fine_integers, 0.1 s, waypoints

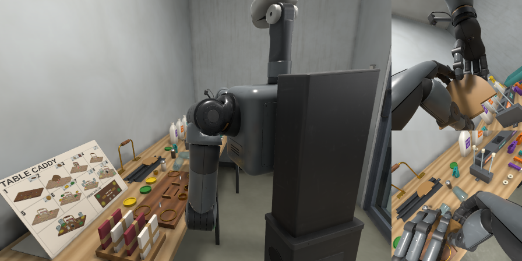R 568 105 262, -35 63 -69, 88 -3 -48, 20, tips 17 29 123, 25 65 125, 6 65 125, -14 65 121. L 556 142 240, 87 -4 -49, -49 13 -86, 85, tips 18 4 124, 28 -98 124, 6 -97 124, -17 -91 121. Base. Camera -465 385 545, 94 -23 -27, -25 -97 -6
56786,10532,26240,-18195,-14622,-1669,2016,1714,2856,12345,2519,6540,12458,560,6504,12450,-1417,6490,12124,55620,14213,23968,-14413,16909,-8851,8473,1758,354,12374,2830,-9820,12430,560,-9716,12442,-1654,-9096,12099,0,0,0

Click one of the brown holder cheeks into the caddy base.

56829,10486,26258,-18195,-14622,-1673,1223,1712,3129,12346,2518,6037,12459,560,6000,12451,-1317,5889,12125,55597,14218,23994,-14425,16965,-8946,6972,2034,-2551,12466,2728,-7906,12533,560,-8836,12443,-1614,-9157,12100,2,0,0
